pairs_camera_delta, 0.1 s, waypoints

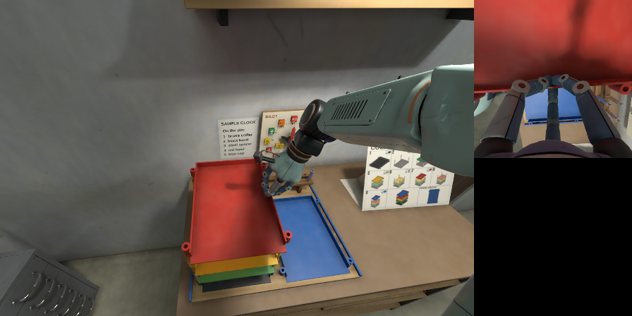R 94 101 539, -36 72 60, 41 -45 79, 0, tips 0 -7 146, 5 1 146, -10 6 146. Base. Head -8 40. Camera 710, 0 -76 -65

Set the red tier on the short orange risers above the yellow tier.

position x=-24 y=+0 z=+6 rotation rx=+0.1 ry=-0.8 rz=+0.5 grip=+42 thumb thumb_x=+0 thumb_y=+28 thumb_z=-21 index index_x=-36 index_y=-19 index_z=-36 middle middle_x=+36 middle_y=-21 middle_z=-34 | base forward=+0 left=+0 turn_left=+0.0 | head pan=-0.7 tilt=+0.1
